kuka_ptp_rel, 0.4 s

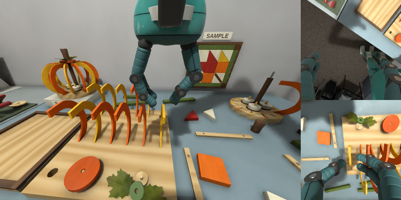R joints 106 63 -88 132 95 -77 30, 333 -133 149, 5 -3 -100, 50 87 0, 24, tips 0 -21 146, 12 20 147, -12 20 147. L joints 107 110 -70 124 -61 102 -49, 299 371 316, 0 0 -100, 0 -100 0, 126, tips 0 75 145, 12 -74 147, -12 -74 147. Torso joints 474. Base. Head -25 29. Camera 190 -39 233, 79 -37 -48, -43 -90 0

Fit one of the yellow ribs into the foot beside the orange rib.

R: PTP_REL {A1 -0.77, A2 -0.31, A3 -0.40, A4 -0.18, A5 -1.05, A6 0.34, A7 0.09}
R: GRIP(18.0)
R: SET_thumb({thumb_x 0.0, thumb_y 5.1, thumb_z 0.0})
R: SET_index({index_x 0.0, index_y -4.8, index_z 0.0})
R: SET_middle({middle_x 0.0, middle_y -4.1, middle_z 0.1})
L: PTP_REL {A1 -0.03, A2 -0.08, A3 -0.02, A4 -0.08, A5 -0.04, A6 -0.01, A7 -0.01}
